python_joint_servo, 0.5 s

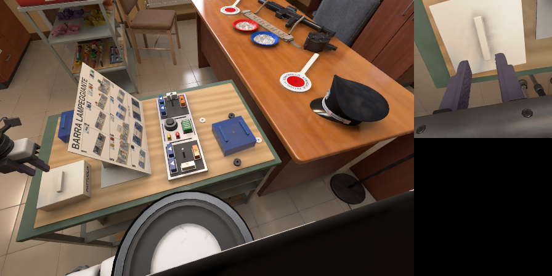R joints -96 91 89 91 88 91 0, 593 429 169, 0 0 -100, 8 -100 0, 30. Torso joints 617. Base. Camera 239 -18 676, 54 -15 -83, -26 -97 0
arm.servo_j([-1.673, 1.596, 1.558, 1.581, 1.543, 1.585, 0.007])
arm.gripper.move(0.030)
torso.move(0.617)
base.move(0.000, 0.000, 0.000)

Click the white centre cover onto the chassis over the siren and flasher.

arm.servo_j([-1.672, 1.529, 1.633, 1.582, 1.615, 1.508, 0.003])
